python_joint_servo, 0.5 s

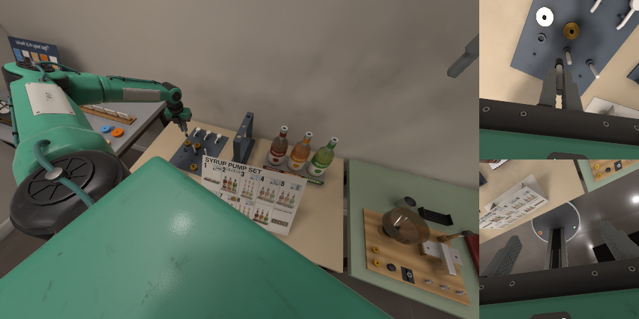R joints 137 33 -103 99 -50 98 -115, 485 -125 710, 0 0 -100, 0 -100 0, 110. L joints 86 82 -116 85 92 -59 34, 472 645 200, 1 -1 -100, 51 -86 1, 8. Torso joints 767. Base. Head 35 54. Camera 113 44 828, 47 33 -81, 57 -82 0
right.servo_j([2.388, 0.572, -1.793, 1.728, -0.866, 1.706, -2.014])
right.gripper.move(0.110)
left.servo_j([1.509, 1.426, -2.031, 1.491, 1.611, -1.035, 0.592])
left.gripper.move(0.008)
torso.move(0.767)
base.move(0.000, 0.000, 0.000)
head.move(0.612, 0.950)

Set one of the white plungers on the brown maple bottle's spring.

right.servo_j([2.389, 0.571, -1.793, 1.727, -0.865, 1.707, -2.014])
left.servo_j([1.594, 1.313, -1.966, 1.649, 1.551, -1.187, 0.874])
left.gripper.move(0.000)
torso.move(0.766)
